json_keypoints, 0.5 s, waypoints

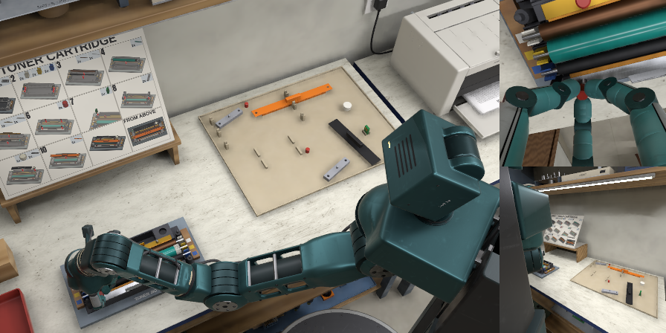R 568 304 72, 0 0 -100, -97 -24 0, 7, tips 0 -12 152, 10 6 152, -11 6 152. Base. Camera 36 581 1252, 30 -51 -80, -85 -53 3
{"arm": {"points": [567.9, 304.5, 192.0, 581.2, 307.2, 71.9, 554.7, 300.7, 72.0], "thumb": [0.0, -12.1, 152.0], "index": [9.6, 5.6, 152.1], "middle": [-10.9, 6.3, 151.6]}, "base": [0.0, 0.0, 0.000]}

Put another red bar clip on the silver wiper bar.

{"arm": {"points": [567.1, 303.3, 185.7, 577.2, 304.8, 65.7, 557.7, 300.3, 65.7], "thumb": [0.0, -4.9, 148.7], "index": [3.1, 1.2, 148.6], "middle": [-3.8, -0.8, 146.4]}, "base": [0.1, 0.0, 0.000]}
